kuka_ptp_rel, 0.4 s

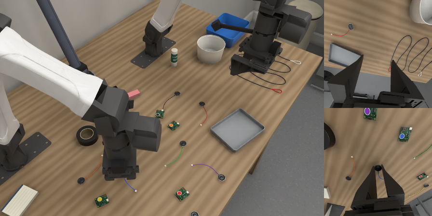R joints 28 11 112 57 91 77, 309 -125 37, 2 -1 -100, 76 66 1, 19. L joints 0 25 76 79 90 2, 397 296 113, 0 -1 -100, -3 100 -1, 75. Camera 634 -379 692, -41 52 -75, 79 62 0

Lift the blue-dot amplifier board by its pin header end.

R: PTP_REL {A1 0.81, A2 -0.84, A3 0.76, A4 0.53, A5 -0.07, A6 16.80}
R: GRIP(18.2)
